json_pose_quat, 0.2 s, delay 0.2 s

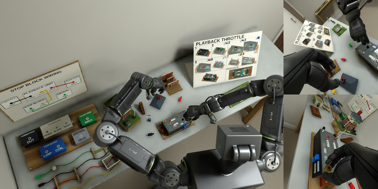R 394 -8 930, -1 -1 -100, 26 97 -1, 18, tips 13 24 104, 20 55 105, 6 55 105, -8 35 54, -18 33 49. L 504 170 1082, 0 0 -100, -33 94 0, 24, tips 13 -21 104, 20 -57 105, 6 -57 105, -8 -33 56, -18 -33 50. Base. Camera -136 378 2256, 48 -10 -87, -17 -99 2
{"right": {"position": [0.394, -0.008, 0.930], "rotation": [0.002, -0.130, -0.992, 0.004], "gripper": 0.018, "thumb": [0.013, 0.024, 0.104], "index": [0.020, 0.055, 0.105], "middle": [0.006, 0.055, 0.105], "ring": [-0.008, 0.035, 0.054], "little": [-0.018, 0.033, 0.049]}, "left": {"position": [0.504, 0.170, 1.082], "rotation": [0.002, -0.169, 0.986, 0.001], "gripper": 0.024, "thumb": [0.013, -0.021, 0.104], "index": [0.020, -0.057, 0.105], "middle": [0.006, -0.057, 0.105], "ring": [-0.008, -0.033, 0.056], "little": [-0.018, -0.033, 0.050]}, "base": [0.000, 0.000, 0.000]}

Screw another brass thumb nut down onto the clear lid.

{"right": {"position": [0.396, -0.009, 0.930], "rotation": [-0.001, -0.025, -1.000, 0.001], "gripper": 0.017, "thumb": [0.012, 0.024, 0.104], "index": [0.020, 0.054, 0.105], "middle": [0.006, 0.054, 0.105], "ring": [-0.008, 0.034, 0.054]}, "left": {"position": [0.504, 0.169, 1.082], "middle": [0.006, -0.058, 0.105], "ring": [-0.008, -0.034, 0.055]}}
